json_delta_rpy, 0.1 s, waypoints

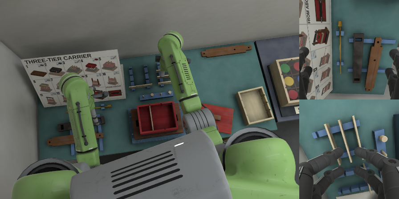R 523 -130 106, -1 1 -100, -97 24 2, 17, tips 19 -16 147, 18 16 147, -18 16 146, -18 -16 146. L 391 210 173, 0 0 -100, -100 0 0, 126, tips 18 74 147, 18 -74 147, -18 -74 147, -18 74 147. Base. Camera 94 4 1235, 26 -3 -96, -15 -99 -1

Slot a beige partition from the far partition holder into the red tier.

{"right": {"position": {"x": 24.8, "y": -11.5, "z": -21.8}, "rotation": {"roll": -0.2, "pitch": -0.9, "yaw": 10.0}, "index": {"index_x": 0.0, "index_y": -0.7, "index_z": -0.1}, "middle": {"middle_x": 0.0, "middle_y": 0.1, "middle_z": 0.0}, "ring": {"ring_x": 0.0, "ring_y": 0.7, "ring_z": 0.1}}, "left": {"position": {"x": 0.1, "y": -0.3, "z": 0.0}, "index": {"index_x": 0.0, "index_y": -0.1, "index_z": 0.0}, "middle": {"middle_x": 0.0, "middle_y": -0.1, "middle_z": 0.0}}, "base": {"forward": 0.1, "left": 0.1, "turn_left": 0.0}}
